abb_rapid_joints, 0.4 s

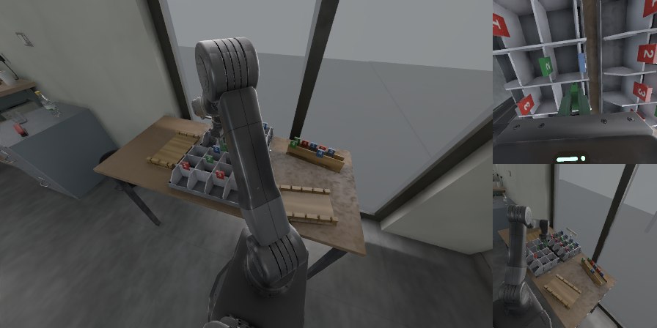R joints -47 41 76 0 63 -42, 480 352 155, 1 0 -100, 100 -3 1, 10. Torso joints 448. Base. Head 19 46. Camera -93 28 690, 66 23 -72, 33 -95 0
MoveAbsJ [-46.8,40.8,76.1,-0.3,62.8,-41.5], vmax, fine, tool0;
g_MoveTo 10.0;
Set_torso [447.9];
Set_base [0.0,0.0,0.0];
Set_head [19.0,46.0];

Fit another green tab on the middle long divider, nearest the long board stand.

MoveAbsJ [-55.8,44.8,68.5,-0.2,66.5,-34.0], vmax, fine, tool0;
g_MoveTo 0.3;
